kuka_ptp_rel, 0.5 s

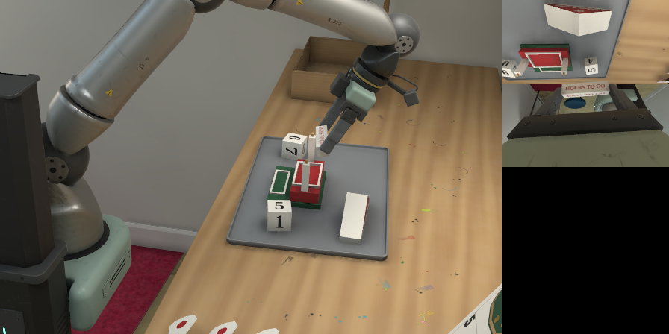R joints 67 35 2 78 6 95 16, 269 -435 193, -8 48 -88, -99 -15 1, 89. Torso joints 504. Base. Camera -1032 -563 805, 87 18 -47, 22 -98 2

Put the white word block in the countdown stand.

PTP_REL {A1 -8.53, A2 -15.68, A3 -0.40, A4 24.18, A5 -4.39, A6 -27.99, A7 9.87}
GRIP(78.9)
